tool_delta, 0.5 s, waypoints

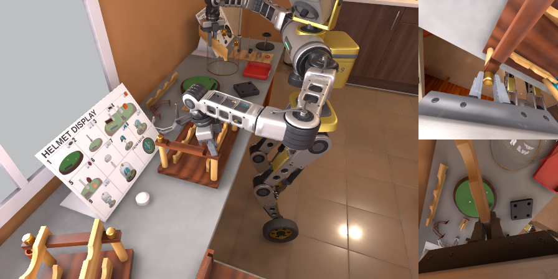R 15 535 1321, -1 100 0, 93 1 38, 12. L 16 605 619, 25 97 -1, 6 0 100, 22. Base. Camera 785, 0 67 74, 100 0 0

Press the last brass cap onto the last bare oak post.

R500500499500500500488 L503500511500500500479 B500500500
